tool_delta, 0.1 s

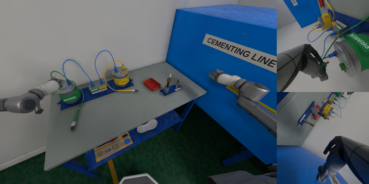R 545 424 602, 21 13 97, -98 -2 22, 27, tips 15 21 122, 17 81 123, 6 47 80, -11 43 71. L -536 432 516, -52 24 82, -83 8 -55, 0, tips 19 -42 120, 19 -69 122, 7 -48 68, -11 -46 60. Base. Camera 642, 0 71 70, 100 0 0

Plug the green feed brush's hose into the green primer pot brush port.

R500500500500500500499t500500500i500500500m500500499r500500500 L500506530507493509499t501469483i509540470m500500500r500500500 B500500500
